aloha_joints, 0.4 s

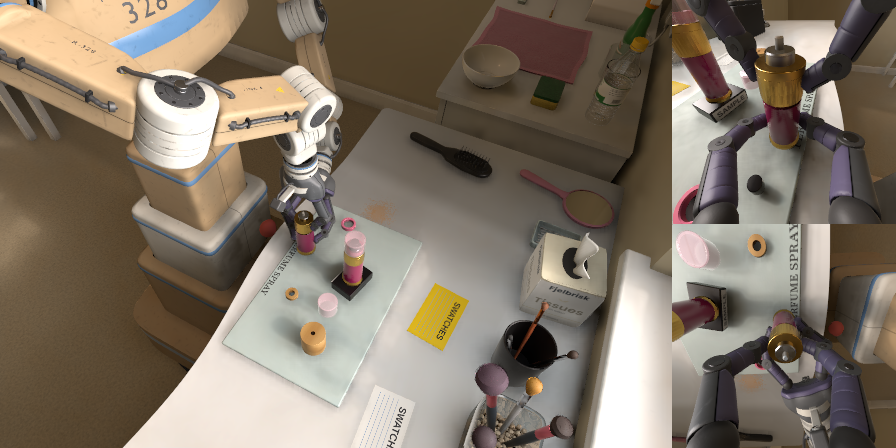R joints 72 -3 -101 69 -73 -13 -13, 353 -54 105, 0 0 -100, -100 8 0, 31, tips 0 -23 145, 0 25 146. L joints 22 11 -67 54 -14 21 106, 350 -49 46, 31 -89 -34, -95 -33 0, 30, tips 0 23 145, 0 -24 146. Torso joints 605. Base. Camera 671 -538 839, -28 54 -79, 88 47 1
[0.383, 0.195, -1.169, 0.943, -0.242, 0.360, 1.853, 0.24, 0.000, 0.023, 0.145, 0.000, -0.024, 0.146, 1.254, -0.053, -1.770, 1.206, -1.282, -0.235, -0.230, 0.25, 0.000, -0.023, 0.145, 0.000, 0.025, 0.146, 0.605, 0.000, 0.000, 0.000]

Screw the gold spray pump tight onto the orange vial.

[0.382, 0.197, -1.168, 0.946, -0.243, 0.359, 1.856, 0.12, 0.000, -0.003, 0.133, 0.000, 0.015, 0.126, 1.259, -0.058, -1.785, 1.205, -1.276, -0.226, 0.651, 0.13, 0.000, 0.004, 0.133, 0.000, -0.013, 0.127, 0.604, 0.000, 0.000, 0.000]
